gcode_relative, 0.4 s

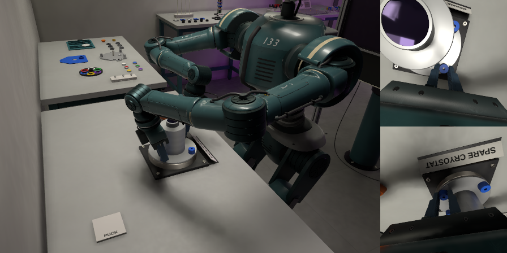R 344 -56 55, 29 1 -96, -3 100 0, 21. L 444 38 55, -29 -1 -96, -3 100 0, 21. Base. Camera 676 739 593, -36 -78 -51, -91 40 2

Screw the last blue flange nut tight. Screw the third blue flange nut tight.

T1 G91 G1 X1.2 Y-1.6 Z-0.6 A0.1 B0.2 C23.3 S35.9
T2 G91 G1 X-0.4 Y0.8 Z-0.8 A0.0 B0.1 C23.4 S36.0
